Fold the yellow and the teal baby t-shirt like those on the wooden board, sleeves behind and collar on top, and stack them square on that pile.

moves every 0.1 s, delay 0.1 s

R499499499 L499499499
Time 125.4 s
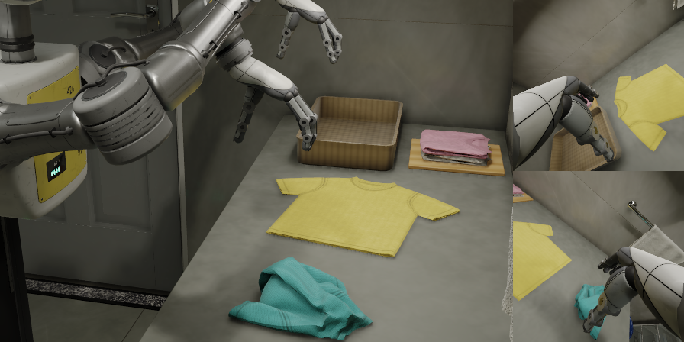C523 R509615564500600500598500479104t509490633i525612635m507613635r489613631e457580487 L530607675500600500402500521104t509510633i525388635m506387635r489387631e462605740

R499501501t501503501i500497501m500496500r500496500 L498501499t501496501i500504501m500504500r500504500
R499504503t501507501i500493501m500493500r500493500 L498505498t501493501i500507501m500507500r500507500
R499509507500501500500t502510500i500490500m500490500r500490500 L498510498500501500500t502490500i500510500m500510500r500510500
R500513510500502500500t502511500i500490499m500489500r500490500 L499514497500502500500t502490500i500510500m500511500r500511500
R500516513t502509499i500491499m500489500r500489500 L499518496500502500500t502490500i500510500m500511500r500511500
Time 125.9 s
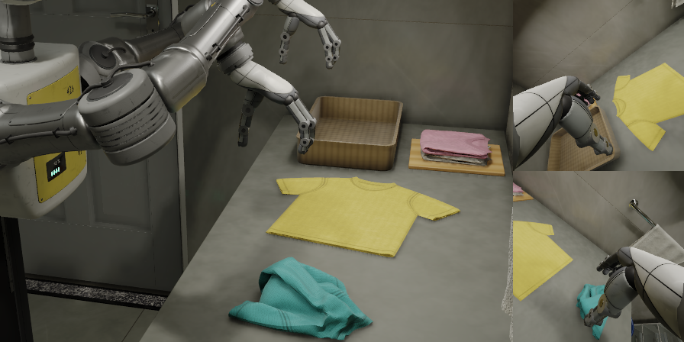C523 R510619567500600500598500478085t510501634i525601635m506602635r489603631e460581490 L530611674500600500402500522085t510499634i525399636m506398635r489397631e461607741

R500519514500502499500t501509500i500491500m500489500r500489500 L498522495500502500500t502490500i500510500m500511500r500511500
R500520515500502499500t502509500i500490500m500489500r500489500 L497524494500502499500t502490500i500510500m500511500r500511500
R501520516500502500500t502510500i500490500m500489500r500489500 L498524495500502499500t502490500i500510500m500511500r500511500
R501521516501502500500t502511500i500489500m500489500r500489500 L498523494500502500500t502490500i500510500m500511500r500511500
R500521516501503500500t502511500i500489500m500489500r500489500 L498524494500502500500t502490500i500510500m500505500r500505500
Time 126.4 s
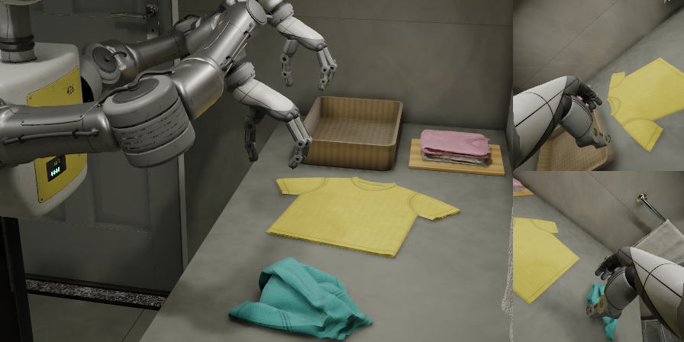C523 R511630575500600500597500474054t513515634i525586635m506585635r489585631e466586497 L529624672500600500403500526053t513484634i525415636m506415635r489415631e458614743

R500521515t502510500i500490500m500495500r500495500 L498524494500503500500t500498500i500505500m500505500r500505500
R500520515500502500500t500503500i500495500m500495500r500495500 L498524495t500498500i500504500m500504500r500504500
R501520516500502500500t500502500i500497500m500497500r500497500 L498523495500502500500t500501500m500501500
R501521516500502499500t500502500 L498523495500502500500t500492499i500506499m500501500
R500521516500502499500t500503500i500497500 L498524495500502500500t500499500i500500499m500501500
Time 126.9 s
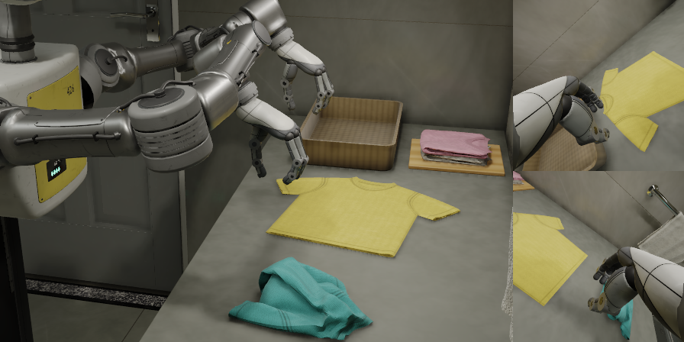C523 R512642584500600500595500470037t514524634i525576635m506576635r489577631e472591506 L529637669500600500405500530042t514479634i525423636m506420635r489421631e456621743

R500521515500503500500t501512498i499493499m500497499 L498524495500502500500t500499500i500500499m500501500
R500520515t500501500i501500500m500499500 L498524494500503499500i500497500m500501500
R500520515500502500500i500502500 L498524495
R500520516500502499500m500501500 L498523495500502500500
R501520516501502499500m500501500 L498524495500502500500
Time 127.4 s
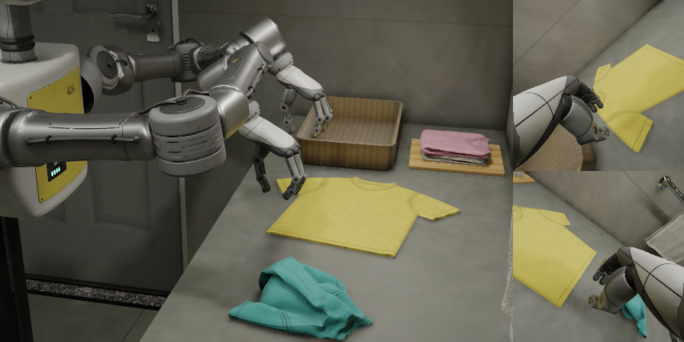C523 R512652592500600500594500466032t515527634i525575635m506575635r489576631e476596513 L529650667500600500406500533040t514478634i525422635m506421635r489421631e455628743

R501521516501502500500 L499524495500503500500
R500521516500502500500e506517518 L499523494
R500519514500502499500e506518519 L498522495500502500500t500499500
R500517513500502499500e504513515 L498520496
R500512510e504509514 L498515496500502499500
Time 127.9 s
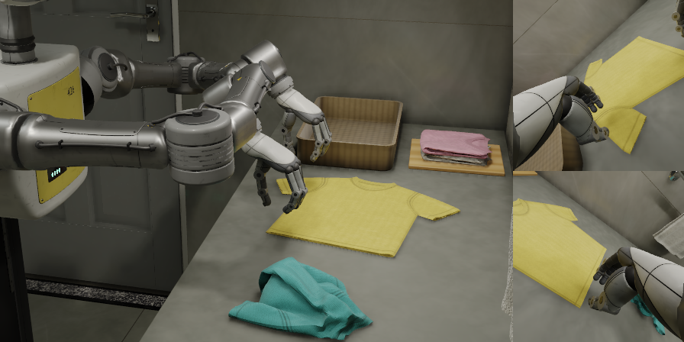C523 R513663601500600500593500463034t515526634i525575635m506576635r489576631e479604523 L529663664500600500407500537040t514477634i525421635m506421635r489421631e453636742

R499510507500501500500 L498511497e499513496
R500505504 L499505498e500509497
hold
hold
hold
hold
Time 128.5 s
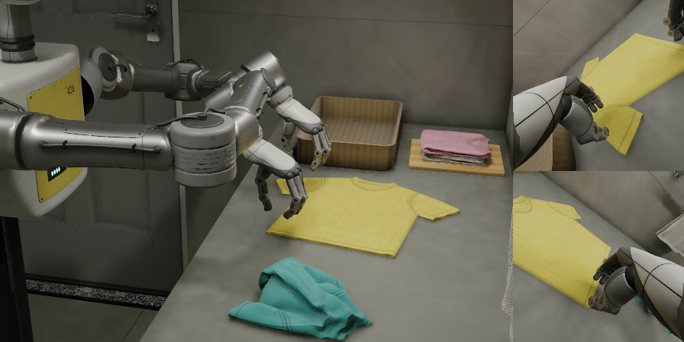C523 R514667604500600500592500462034t515526634i525575635m506576635r489576631e480607527 L528667664500600500408500539039t514477634i525421635m506421635r489421631e452641741

hold
R498498499 L498498499
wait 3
R499500499 L499500500
R499502499 L499502500
R499504500 L498504500
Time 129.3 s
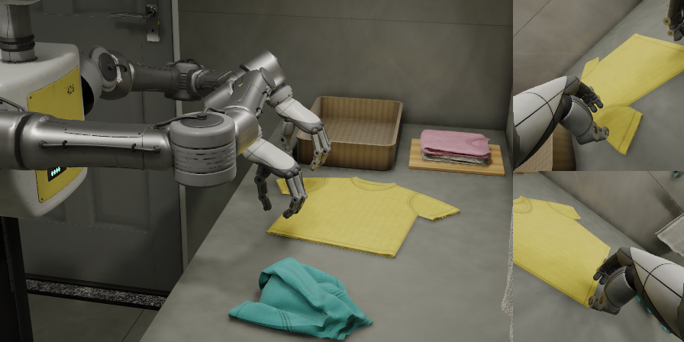C523 R513667603500600500592500462034t515526634i525575635m506576635r489576631e480607527 L528667664500600500408500539039t514477634i525421635m506421635r489421631e452641741

R499506500 L498505500
R498507500500500499500 L498507500
R498508500 L499508500500500499500
R498509500500500499500 L498508500
R499509500 L498509500
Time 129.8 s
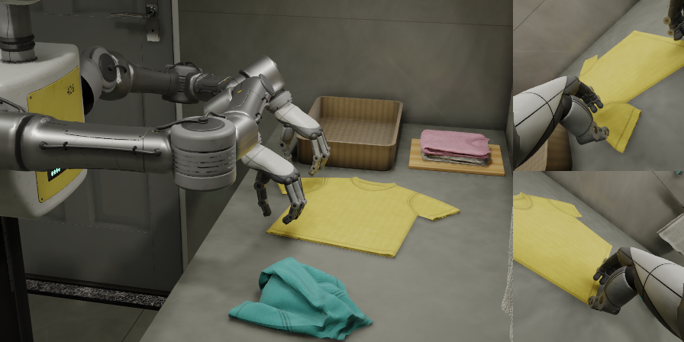C523 R513671604501600500592499462034t515526634i525575635m506576635r489576631e480609528 L528671664501600500408501538039t514477634i525421635m506421635r489421631e450643741

R499509500 L498509500500500499500
R499509500500500499500 L499508500
R498508500 L498507500499500499500
R498506500 L498506500
R499504500 L499504500
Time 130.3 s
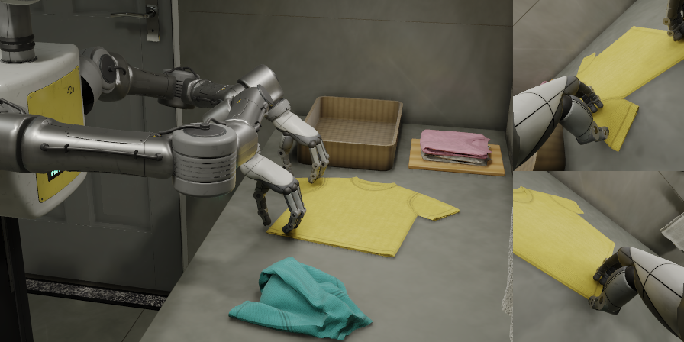C523 R513676604502600500592498462034t515526634i525575635m506576635r489576631e481612529 L527676664502600499408502538039t514477634i525421635m506421635r489421631e448646741

R499503500 L499503500
hold
hold
Lt500501500
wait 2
R500500499i501500501 L499500499
R500501499 L499501499
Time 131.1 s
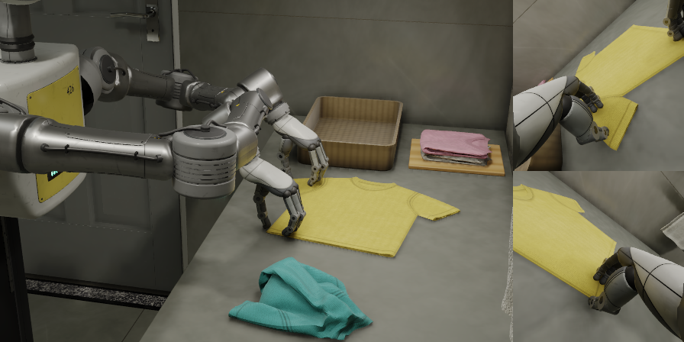C523 R513678604502600500592498462034t515526634i525575635m506576635r489576631e481613529 L527677664502600499408503538039t514477634i525421635m506421635r489421631e447647741

R500502499m500500501 L499502500t500501501
R500503499
R500503499500500500500i500502500m500501501
hold
Lt500502500
hold
Rt500501500i500499500m500499500r500498500 Lt500499500i500501500m500502500r500502500
Rt501504500i500496500m500495500r500495500 Lt501496500i500504500m500505500r500505500
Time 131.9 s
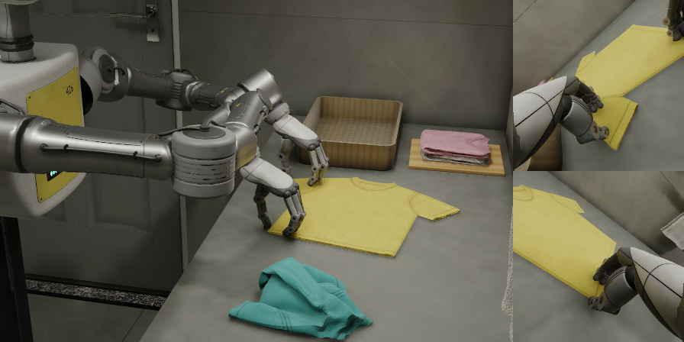C523 R513678604503600500592497462033t515526634i525575635m506575635r489576631e481613529 L527678664502600499408502538039t514476634i525421635m506421635r489421631e447647741

Rr500495500
Ri500495500m500495500r500495500 Lt501495500i500504500m500505500r500505500
Rt501504500i500495500m500496500r500495500 Li500504500m500505500r500505500
Ri500495500m500496500r500495500 Lt501496500i500504500m500505500r500505500
Rt501504500i500495500m500496500r500495500 Lt501495500i500504500m500505500r500505500
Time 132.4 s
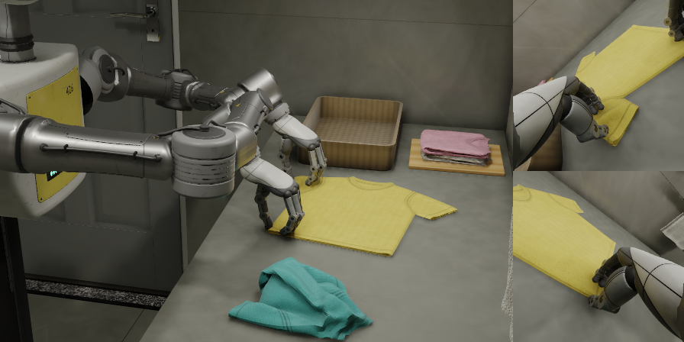C523 R514678604503600500592497462024t515529634i525569635m506568635r489569631e481613529 L527677665502600499408502538030t515473634i525427635m506428635r489429631e447647741

Rt501504500i500495500m500496500r500495500 Li500504500m500505500r500505500
Rt501505500i500495500m500496500r500495500 Lt501495500i500504500m500505500r500505500
Rt501505500i500495500m500496500r500495500 Lt501495500i500504500m500505500r500505500
Rt501505500i500495500m500496500r500495500 Lt501495500i500504500m500506500r500505500
Rt501505500i500495500m500496500r500495500 Lt501494500i500504500m500506500r500505500
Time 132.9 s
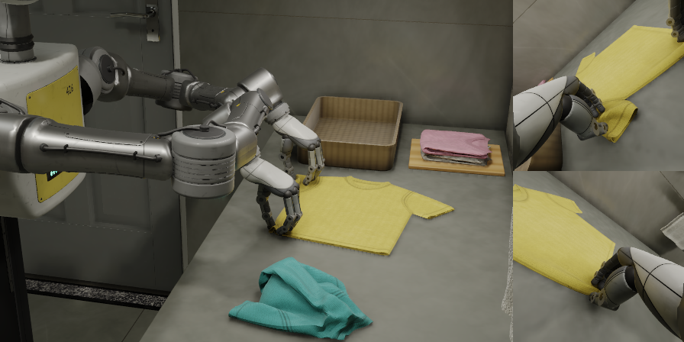C523 R514677604503600500592497462012t516534634i525562636m506562635r489561631e481613529 L527677665502600499408502538018t515468634i525433635m506435636r489437631e447647741

Rt501505500i500494500m500496500r500495500 Lt501494500i500504501m500506500r500505500
Rt501504500i500494500m500496500r500494500 Lt501494500i500504501m500506500r500505500
Rt501505500i500499499m500496500r500494500 Lt501494500i500505500m500506500r500505500
Rt501505500i500501499m500496500 Lt501494500i500507500m500506500r500505500
Rt501506500m500495500 Lt501494500i500507500m500506500r500505500
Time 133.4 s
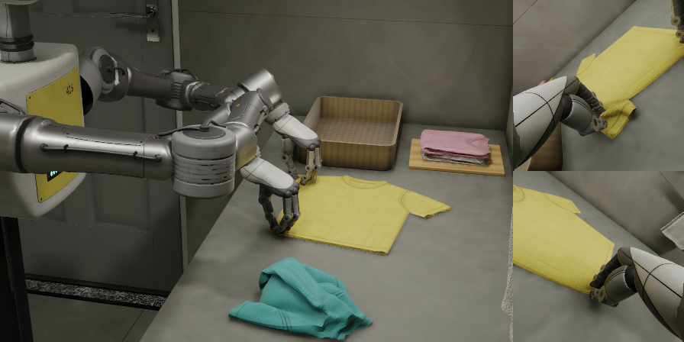C523 R514677604503600500592497462001t517540635i525557635m507556635r489552632e481613529 L527677665502600499408503539002t517461635i525441636m506445636r489445632e447647741

Rt501506500m500495500 Lt501493499i500507499m500505499
Rt501507499m499500500 Lt501495499i500504499m500503499
Rt501510497i499496499m500497499 Lt502482494i498510496m499507496
Rt503523491i498489496m499493496 Lt504470488i496516493m499510494
R500503499t504533485i497483493m499489495 Lt505463483i494520491m499513493
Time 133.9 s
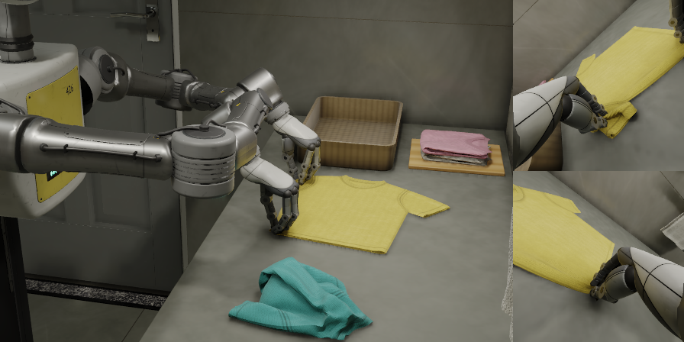C523 R514677604503600500592497462000t517542635i525557635m506555636r489551632e481613529 L527677665503600499408503538000t517460635i526445636m506446636r489448632e447647741

Rt504535483i496483492m499488495 Lt505463482i494519491
Rt504534483m500489495 Lt505463483
Rt504534483 Lt505463483
Rt504534483i503481492 Lt505463483
Rt504534483 Lt505463483i495520491
Rt504534483 Lt505464483
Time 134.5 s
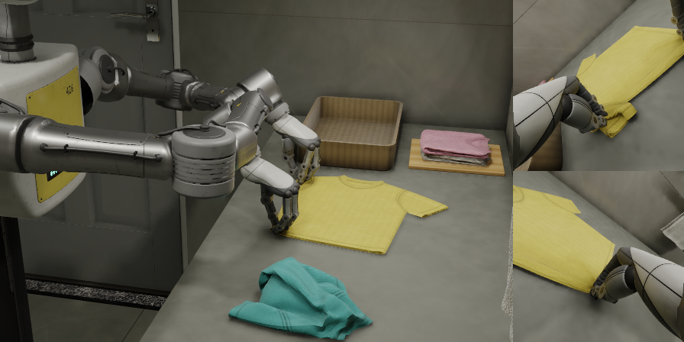C523 R514677604503600499592497462000t517543635i518557635m506554635r489551632e481613529 L527677665503600499408503538000t517459635i525446636m509446636r489448632e447647741

Rt504535483 Lt505464483
Rt504535483 Lt505463483
R499502499t504534483 Lt505463483
Rt504534483 L499502499t505463483
Rt504534483 Lt505463483
Rt504534483 Lt505463483
Rt504534483 Lt505463483
Rt504534483 Lt505463483
Rt504534483 Lt505463483
R499501499t504534483 Lt505463483
Rt504534483 Lt505463483
Rt504534484 Lt505463483
Rt504534484 Lt505463483
Rt504534483 Lt505463483
Rt504534483 Lt505463483
Rt504534483 L499501499t505463483
R499499499t504534484 L499499499t505463483
R499496499t504534484 L499496499t505463483
R499492499t504534484 L499492500t505463483
R499488499t504534484 L499488500t505463483
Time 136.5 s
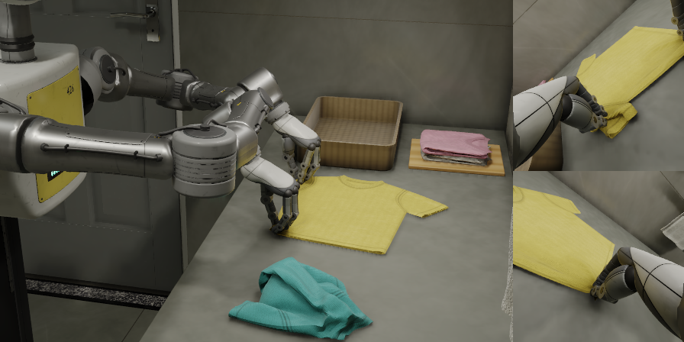C523 R514677604502600499592498462000t517543635i518557635m506554635r489551632e481611529 L527676664502600499408502538000t517460635i525446636m509446636r489448632e448646742

R499484499t504534484 L499484499t505463483
R499483500500500501500t504534483 L499482499501500501500t505463483
R499483500t504534483 L499482500t505463483
R499483499t504534483 L499482500t505463483
R499482499t504534484 L499482500t505463483
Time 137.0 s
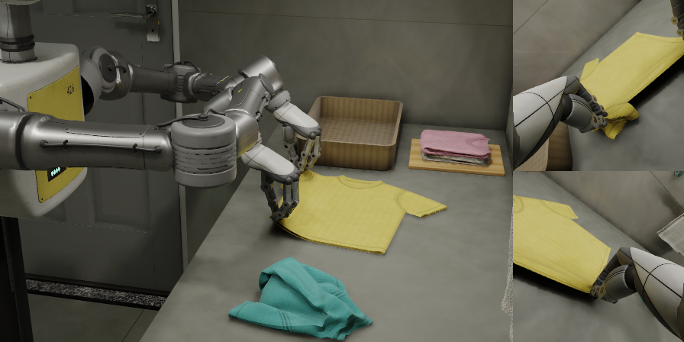C523 R514669604501600500592499462000t517543635i518557635m506554635r489551632e481607528 L527669664501600499408501538000t517459635i525446636m509446636r489448632e450641742

R498482499t504534484 L499483499t505463483
R499482499500500501500t504534484e500496500 L499483499500500501500t505463483
R499483499t504534483e500496500 L499482499t505463483
R499485499t504534483e499489499 L499484499t505463483
R499487499501500500500t504534483e499486501 L499486499t505463483
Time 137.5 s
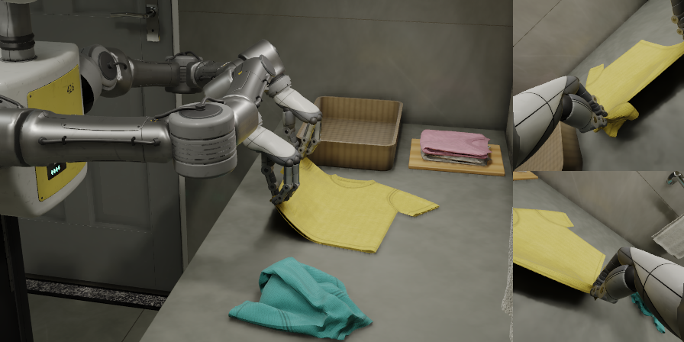C523 R514660604500600499592500462000t517543635i518557635m506554635r489551632e480603528 L527660664500600500408501538000t517459635i525446636m509446636r489448632e452635743

R499490500t504534484e499488501 L499489500t505463483
R499492499t504534484e499487502 L499491500t505463483
R499496499t504534483 Lt505463483
Rt504534483 Lt505463483
Rt504534483 Lt505463483
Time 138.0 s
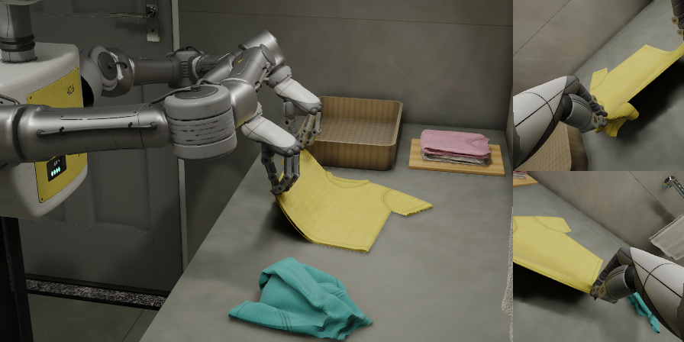C523 R514656604500600500592500462000t517543635i518557635m506554635r489551632e480596528 L527656665500600499408501538000t517459635i525446636m509446636r489448632e454633743

Rt504534484 Lt505463483
Rt504534484 Lt505463483
Rt504534483 Lt505463483
Rt504534483 L499499499501500500500t505463483
R498499499t504534483 L498498499t505463483
R497496499t504534484 L497494499t505463483
R496491499t504534484 L496490499t505463483
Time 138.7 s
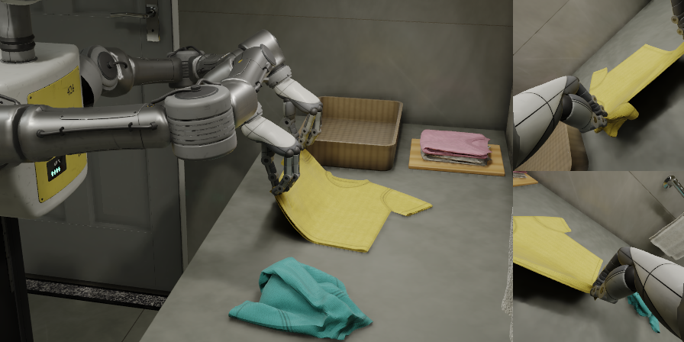C523 R513655604500600500592500462000t517543635i518557635m506554635r489551632e480596528 L527655664500600500408500538000t517459635i525446636m509446636r489448632e454632743

R495486498500499500500t504534483 L494485498500499500500t505463483
R493483498500498500500t504534483 L493480498500498500500t505463483
R491479498500498500500t504534483 L492475498500498500500t505463483
R491477498500498500500t504534484e496481497 L491472498500498500500t505463483
R491476498500497500500t504534484e494474498 L490471498500498500500t505463483
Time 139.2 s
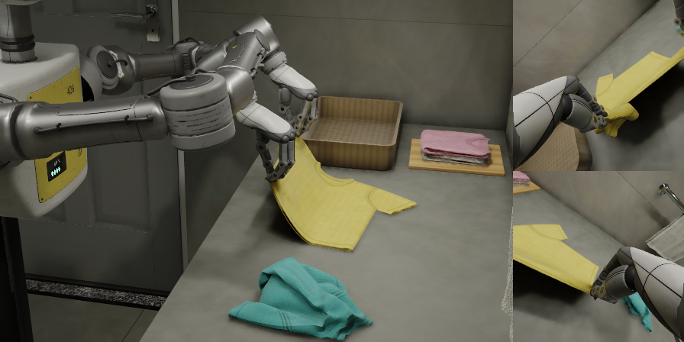C523 R511647604500600500593500464000t517543635i518557635m506554635r489551632e479591526 L524646664500600500407500536000t517459635i525446636m509446636r489448632e455627743

R490475497t504534483e493474496 L489471497500498500500t505463483
R490475497500498500500t504534483e494481495 L490471497500497500500t505463483
R491475497500498500500t504534483e495486496 L490471497t505463483
R490476498500497501500t504534484e496489497 L490471497500498501500t505463483
R490475498t504534484e495487497 L490471498500497501500t505463483
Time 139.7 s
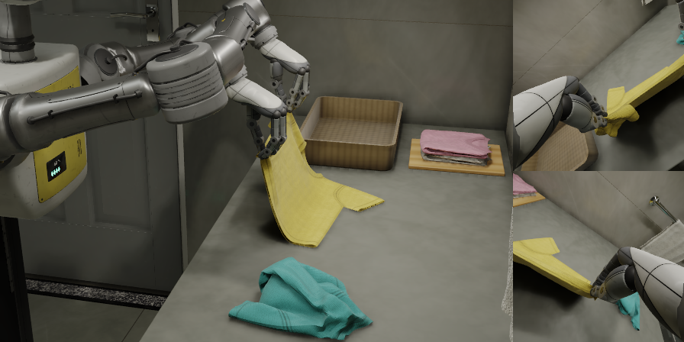C523 R505633603500600500595500469000t517543635i518557635m506554635r489551632e475578524 L519629663500600500405500532000t517459635i525446636m509446636r489448632e457616743

R491475498500498500500t504534483e493482497 L490471498t505463483
R490476498500498500500t504534483e490475498 L490471498500498500500t505463483
R490476498500497500500t504534483e490477497 L490471498500498500500t505463483
R490475497t504534484 L489472498500498500500t505463483
R490475497500498500500t504534484 L490472497500498500500t505463483
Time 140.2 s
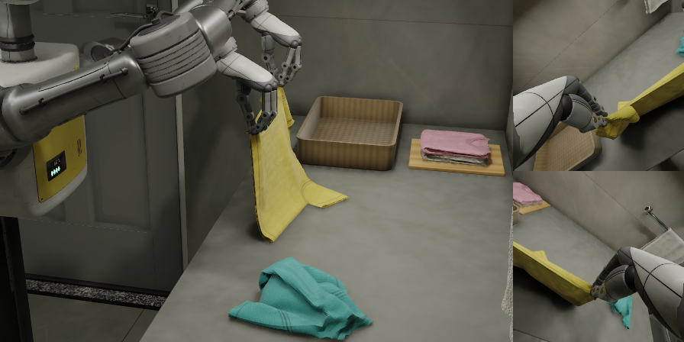C523 R501620602500600500596500473000t517543635i518557635m506554635r489551632e470567522 L514614662500600500404500528000t517459635i525446636m509446636r489448632e459606742

R490476498500498500500t504534483 L490471497500498500500t505463483
R490476498500498500500t504534483 L490471497500498500500t505463483
R490476498500498500500t504534483e490483497 L489471498500498500500t505463483e498475497
R490475498500497500500t504534484e486477497 L489472498500498500500t505463483e497474497
R490475498t504534484e487481497 L489471498500498500500t505463483e498476496
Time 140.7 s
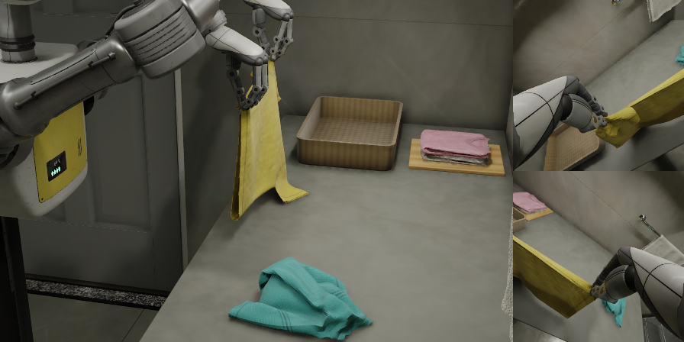C523 R497609601500600500597500476000t517543635i518557635m506554635r489551632e466560521 L510601661500600500403500524000t517459635i525446636m509446636r489448632e460597740

R492478498500498500500t504534484 L491474498500498500500t505463483e498478496
R493482498t504534483 L492478498500498500500t505463483e500484496
R494486498500499500500t504534483 L493483498t505463483e501489496
R495490499500499500500t504534483 L495488499500499500500t505463483e500493498
R497494499t504534484 L497493499t505463483e500496499
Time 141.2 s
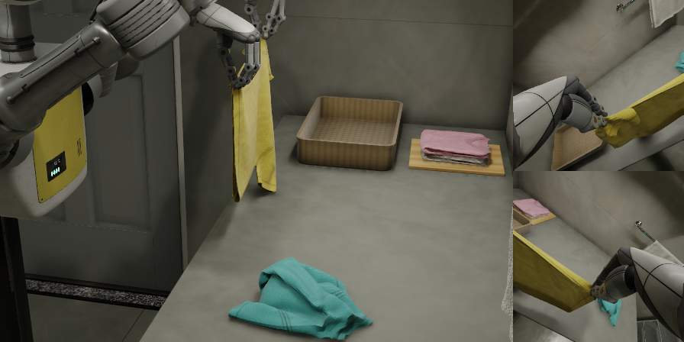C523 R493599601500600500598500479000t517543635i518557635m506554635r489551632e461553519 L506589660500600500402500521000t517460635i525446636m509446636r489448632e459587738

Rt504534484 Lt505463483e501499499
Rt504534483 Lt505463483
Rt504534483 Lt505463483
Rt504534483 Lt505463483
Rt504534484 Lt505463483
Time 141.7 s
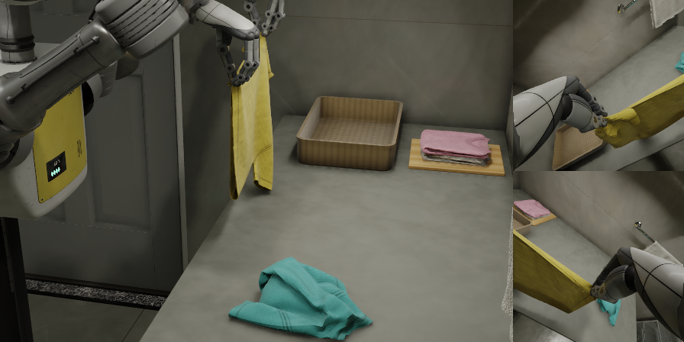C523 R493598601500600500598500479000t517543635i519557635m506554635r489551632e461553519 L506589660500600500402500521000t517460635i525446636m509446636r489448632e459585738

Rt504534484 Lt505463483
Rt504534483 Lt505463483
Rt504534483 Lt505463483
Rt504534483 Lt505463483
Rt504534484 Lt505463483
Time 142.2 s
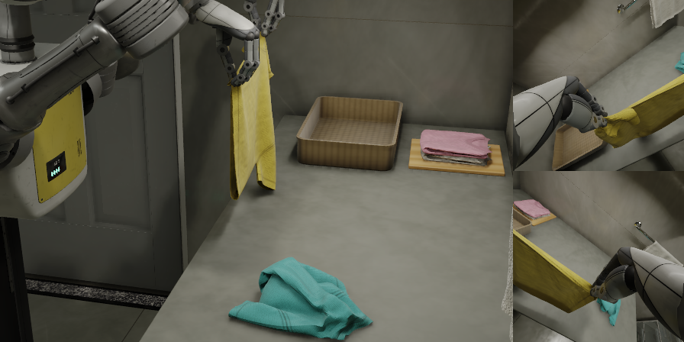C523 R493598601500600500598500479000t517543635i519557635m506554635r489551632e461553519 L506589660500600500402500521000t517460636i525446635m509446636r489448632e459585738

Rt504534484 Lt505463483
Rt504534483 Lt505463483
Rt504534483 Lt505463483
Rt504534483 Lt505463483
Rt504534484 Lt505463483
R500500499t504534484 L500499499t505463483
R503501498t504534483 L504501498t505463483
R508503497t504534483 L509503497t505463483
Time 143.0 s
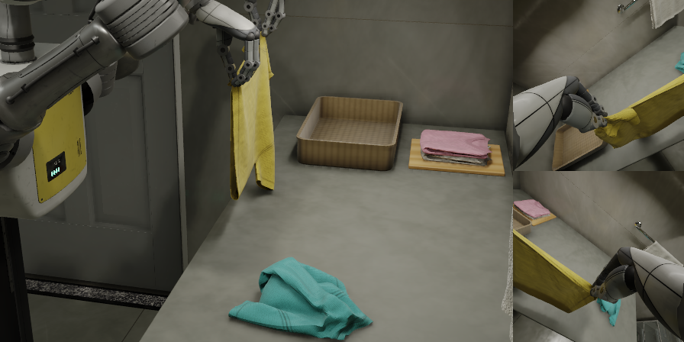C523 R493598601500600500598500479000t517543635i518557635m506554635r489551632e461553519 L506589660500600500402500521000t517460636i525446635m509446636r489448632e459585738

R512505496t504534483 L513505496t505463483
R515507496t504534484 L516507496t505463483
R517509495t504534484 L518509495t505463483
R518510495t504534483 L519510495t505463483
R518511495t504534483 L519511494t505463483
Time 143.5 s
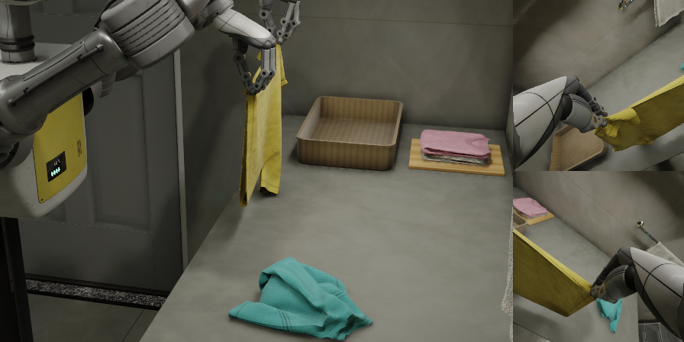C523 R503603599500600500598500479000t517543635i518557635m506554635r489551632e463557518 L516594658500600500402500521000t517460636i525446635m509446636r489448632e466590735

R517512495t504534483 L519512495t505463483
R517514495t504534484 L518513495t505463483
R516514495t504534484 L518514496t505463483
R516514496t504534483 L518514495t505463483
R516515496t504534483 L517515495t505463483
